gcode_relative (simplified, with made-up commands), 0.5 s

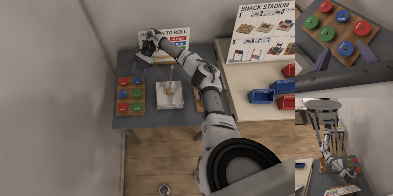R 812 61 81, -35 62 -70, 87 50 0, 65. Camera 306 130 809, 42 -8 -90, -35 -93 -8

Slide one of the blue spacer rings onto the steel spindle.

G91 G1 X-7.8 Y11.2 Z-37.1 A0.0 B0.0 C0.0 S61.0
